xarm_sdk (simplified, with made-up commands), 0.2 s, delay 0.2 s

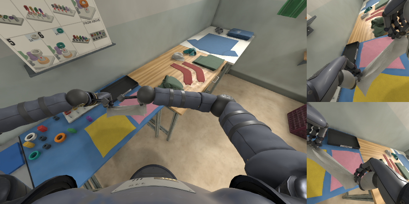R 493 70 167, -1 5 -100, 99 17 0, 0, tips 17 46 121, 22 59 126, 4 57 125, -12 52 121, -27 54 109. L 487 259 154, -1 -5 -100, -98 18 0, 0, tips 12 -44 121, 22 -51 126, 3 -56 126, -13 -47 122, -28 -49 109. Base. Head 0 52. Camera 126 -1 660, 62 0 -79, 0 -100 0
right.set_servo_cartesian([492.6, 69.9, 167.3, 180.0, -3.1, 99.8])
right.set_gripper_position(0)
right.move_thumb(17.1, 46.1, 121.2)
right.move_index(21.8, 58.6, 125.6)
right.move_middle(4.4, 56.6, 124.9)
right.move_ring(-12.4, 51.5, 121.2)
right.move_little(-27.4, 53.8, 109.3)
left.set_servo_cartesian([486.9, 258.8, 153.6, 179.7, -3.2, -100.1])
left.set_gripper_position(0)
left.move_thumb(12.1, -44.4, 121.2)
left.move_index(21.8, -50.7, 125.7)
left.move_middle(3.3, -56.2, 126.0)
left.move_ring(-12.5, -47.1, 122.1)
left.move_little(-27.6, -48.9, 109.4)
base.move(0.0, 0.0, 0.0)
head.move(0.0, 52.0)

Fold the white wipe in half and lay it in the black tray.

right.set_servo_cartesian([492.8, 70.9, 167.5, 180.0, -3.0, 99.8])
right.set_gripper_position(2)
right.move_thumb(18.7, 66.0, 110.9)
right.move_index(20.2, 41.9, 118.3)
right.move_middle(4.7, 48.7, 121.0)
right.move_ring(-12.4, 51.4, 121.2)
right.move_little(-27.3, 53.7, 109.3)
left.set_servo_cartesian([486.0, 260.7, 153.4, 179.7, -3.2, -99.8])
left.move_thumb(17.7, -65.7, 110.7)
left.move_index(19.7, -33.1, 117.7)
left.move_middle(4.8, -46.1, 120.6)
left.move_ring(-12.5, -46.8, 122.0)
left.move_little(-27.9, -48.7, 109.4)
base.move(44.3, 0.0, 0.0)
